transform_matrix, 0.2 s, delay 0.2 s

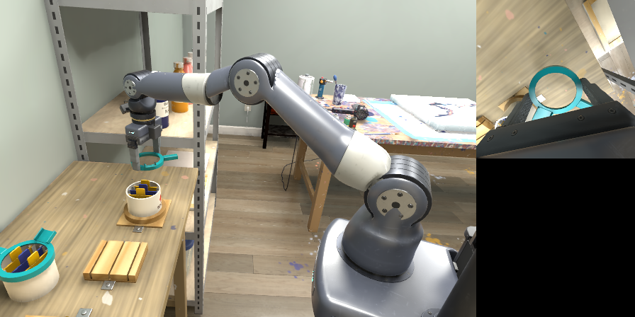R 714 -69 89, 1 0 -100, 2 -100 0, 95. Camera 194 591 536, 29 -83 -47, -93 -36 6
matrix: 1.000 0.024 0.005 0.714 0.024 -1.000 -0.003 -0.069 0.005 0.003 -1.000 0.089; gripper: 0.095

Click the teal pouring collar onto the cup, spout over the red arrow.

matrix: 0.861 0.509 0.003 0.678 0.509 -0.861 0.002 -0.012 0.004 0.000 -1.000 0.120; gripper: 0.085
